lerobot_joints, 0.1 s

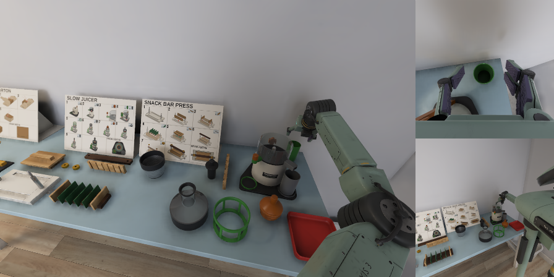R joints 35 89 -75 60 -110 67 18, 1026 -49 154, 60 7 -80, 11 -99 0, 82. Torso joints 618. Base. Camera 235 40 605, 73 36 -58, 45 -90 0
{"j1.pos": 34.6, "j2.pos": 88.7, "j3.pos": -74.6, "j4.pos": 59.5, "j5.pos": -110.2, "j6.pos": 66.8, "j7.pos": 18.4, "grip.pos": 68, "t1.pos": 618.2, "forward.pos": 0.0, "left.pos": 0.0, "turn_left.pos": 0.0}

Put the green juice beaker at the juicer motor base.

{"j1.pos": 33.4, "j2.pos": 87.7, "j3.pos": -75.5, "j4.pos": 58.2, "j5.pos": -111.6, "j6.pos": 64.9, "j7.pos": 19.0, "grip.pos": 68, "t1.pos": 618.3, "forward.pos": -0.1, "left.pos": 0.0, "turn_left.pos": 0.0}
